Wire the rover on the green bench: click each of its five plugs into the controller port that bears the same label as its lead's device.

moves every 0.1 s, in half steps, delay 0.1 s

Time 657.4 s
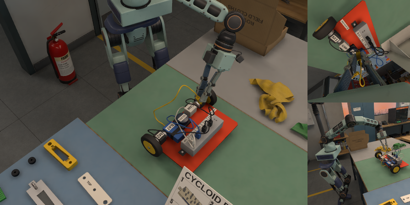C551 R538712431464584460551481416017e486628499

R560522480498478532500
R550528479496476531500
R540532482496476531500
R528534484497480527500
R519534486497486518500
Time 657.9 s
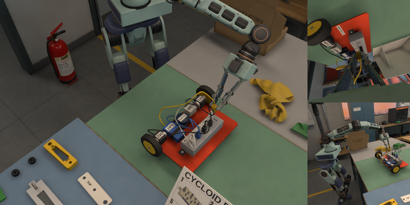C551 R552719426450571450570498428017e512643502

R508524490498492510500
R502514494
R501506498
hold
hold
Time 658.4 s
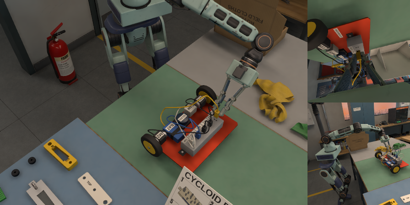C551 R554723424448567447573502432017e518650503

R500500500
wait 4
R500508500
R500514500
R500514500
R500510500
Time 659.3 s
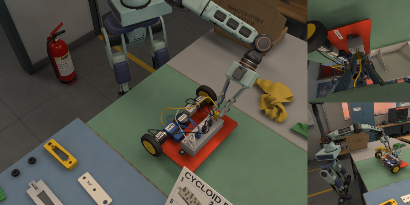C551 R554725424448567447573502432017e518651503

R500510500
R500512500
R500514500
R500522500
R498528499
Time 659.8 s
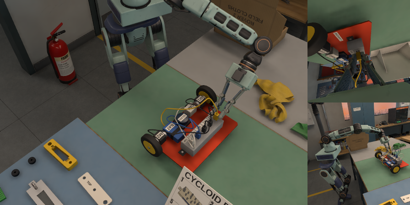C551 R554727424448567446573502432017e518653503

R498532499503500497500
R498540499506500496500
R498546499
R498538499
R498536499
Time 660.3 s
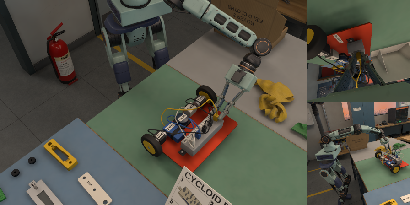C551 R554729424448566446573501432017e519654503

R498526499
R498514499504500500500
R498506499
R500498500502500501500
R500496500
